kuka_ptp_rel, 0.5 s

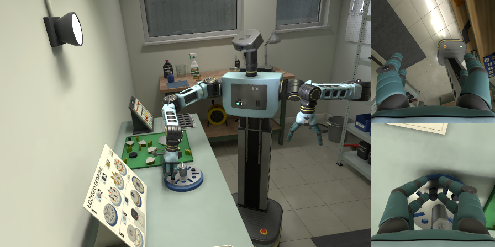R joints 78 40 -85 74 -110 84 -6, 591 -280 65, 13 -16 -98, -76 -65 1, 20, tips 19 -18 131, 19 18 131, -19 16 130, -19 -15 131. L joints 140 86 -125 135 -77 98 -41, 331 301 207, 0 0 -100, 0 -100 0, 112, tips 19 66 131, 19 -66 131, -19 -66 131, -19 66 131. Torso joints 728. Base. Camera 1500 288 783, -82 -41 -40, -41 91 -8

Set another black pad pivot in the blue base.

R: PTP_REL {A1 -0.58, A2 -0.25, A3 -0.22, A4 -0.62, A5 -0.26, A6 -0.79, A7 -0.15}
R: GRIP(20.1)
